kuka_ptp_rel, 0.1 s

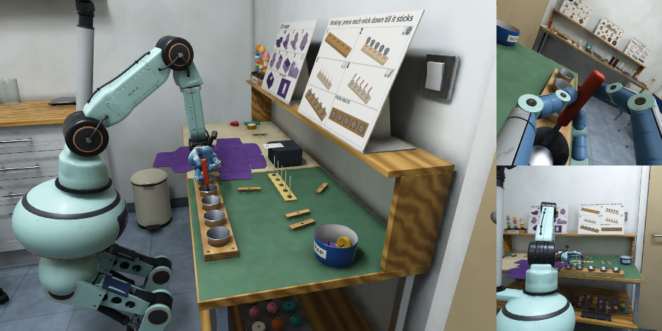R joints -19 37 126 -71 97 -94, 315 -121 112, 0 -100 3, -100 0 -1, 26, tips 0 -11 147, 20 17 148, -23 13 148. Torso joints 152. Base. Camera 249 -1064 503, 19 91 -38, 98 -21 -1

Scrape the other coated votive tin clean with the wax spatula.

PTP_REL {A1 -0.09, A2 0.42, A3 -1.84, A4 -0.11, A5 0.45, A6 -1.36}
GRIP(11.6)
